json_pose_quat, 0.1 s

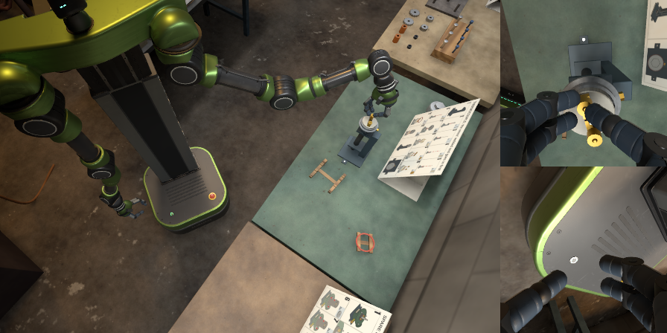R 100 -253 403, -4 54 -84, -72 57 40, 29, tips 0 -24 145, 12 23 147, -12 23 146. L 374 850 1028, 1 0 -100, 94 35 1, 5, tips 0 10 143, 12 -12 146, -12 -12 146. Base. Camera 788 141 2042, -37 15 -92, 41 91 -2
{"right": {"position": [0.100, -0.253, 0.403], "rotation": [0.091, -0.383, 0.880, 0.265], "gripper": 0.029, "thumb": [0.000, -0.024, 0.145], "index": [0.012, 0.023, 0.147], "middle": [-0.012, 0.023, 0.146]}, "left": {"position": [0.374, 0.850, 1.028], "rotation": [0.001, 0.572, 0.820, 0.003], "gripper": 0.005, "thumb": [0.000, 0.010, 0.143], "index": [0.012, -0.012, 0.146], "middle": [-0.012, -0.012, 0.146]}, "base": [0.000, 0.000, 0.000]}

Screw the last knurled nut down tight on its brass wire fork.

{"right": {"index": [0.012, 0.023, 0.146]}, "left": {"position": [0.374, 0.849, 1.024], "rotation": [0.002, 0.573, 0.820, 0.000], "gripper": 0.020, "thumb": [0.000, 0.022, 0.146], "index": [0.012, -0.017, 0.146], "middle": [-0.012, -0.016, 0.147]}}
